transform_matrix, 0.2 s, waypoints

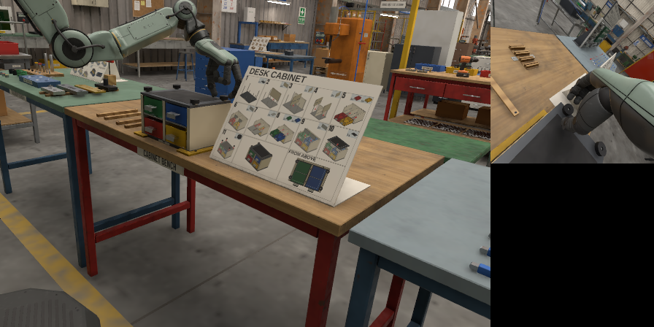R 705 -38 1035, 3 -4 -100, 66 -75 5, 44, tips 20 24 148, 31 87 150, 8 88 150, -13 48 80. Base. Camera 241 -1134 1233, 43 84 -34, 90 -43 6
matrix: 0.750 0.660 0.034 0.705 0.661 -0.749 -0.041 -0.038 -0.002 0.053 -0.999 1.035; gripper: 0.044; thumb: 0.020 0.024 0.148; index: 0.031 0.087 0.150; middle: 0.008 0.088 0.150; ring: -0.013 0.048 0.080
base: 0.000 0.000 0.000

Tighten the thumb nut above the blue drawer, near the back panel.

matrix: 0.752 0.658 0.035 0.706 0.659 -0.751 -0.042 -0.038 -0.002 0.055 -0.998 1.028; gripper: 0.036; thumb: 0.020 0.028 0.148; index: 0.031 0.082 0.150; middle: 0.008 0.083 0.150
